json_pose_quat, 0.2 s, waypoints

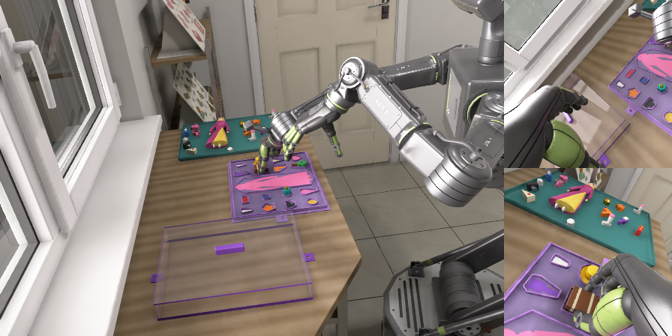R 662 -9 29, 29 9 -95, 29 -96 0, 16, tips 15 25 124, 15 67 125, 7 45 63, -10 43 56, -22 42 51. L 454 289 241, 0 0 -100, -100 0 0, 96, tips 15 12 123, 21 -106 124, 4 -106 125, -13 -107 122, -28 -104 102. Base. Camera 343 1257 762, 23 -84 -49, -97 -21 -11
{"right": {"position": [0.662, -0.009, 0.029], "rotation": [0.023, -0.977, -0.143, -0.154], "gripper": 0.016, "thumb": [0.015, 0.025, 0.124], "index": [0.015, 0.067, 0.125], "middle": [0.007, 0.045, 0.063], "ring": [-0.010, 0.043, 0.056], "little": [-0.022, 0.042, 0.051]}, "left": {"position": [0.454, 0.289, 0.241], "rotation": [0.001, 0.707, -0.707, -0.001], "gripper": 0.096, "thumb": [0.015, 0.012, 0.123], "index": [0.021, -0.106, 0.124], "middle": [0.004, -0.106, 0.125], "ring": [-0.013, -0.107, 0.122], "little": [-0.028, -0.104, 0.102]}, "base": [0.000, 0.000, 0.000]}

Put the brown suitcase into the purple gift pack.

{"right": {"position": [0.662, -0.009, 0.027], "rotation": [0.023, -0.977, -0.143, -0.155], "gripper": 0.001, "thumb": [0.015, 0.028, 0.124], "index": [0.015, 0.064, 0.125]}, "left": {"rotation": [0.000, 0.707, -0.707, -0.001]}}
